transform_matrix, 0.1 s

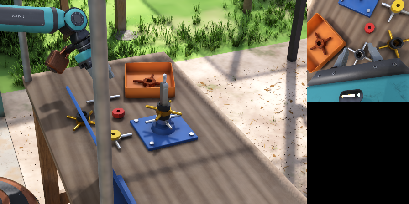R 569 -46 97, 34 -44 -83, -79 -62 0, 58. Camera 103 -1528 951, 34 78 -52, 92 -40 1
matrix: 0.514 -0.786 0.343 0.569 -0.652 -0.618 -0.439 -0.046 0.557 0.002 -0.831 0.097; gripper: 0.058

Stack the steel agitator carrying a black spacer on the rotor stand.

matrix: 0.577 -0.723 0.379 0.560 -0.604 -0.691 -0.397 -0.029 0.549 0.000 -0.836 0.063
